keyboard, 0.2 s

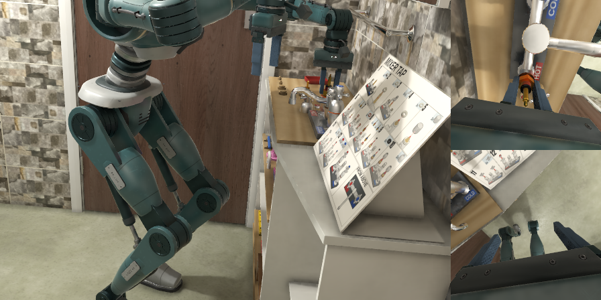R 111 235 1095, 0 100 0, -42 0 -91, 110. L 338 360 1387, 0 100 0, -99 0 13, 27. Base. Camera 1204, 3 38 92, 100 -7 0

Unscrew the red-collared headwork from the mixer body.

L> q24 x11
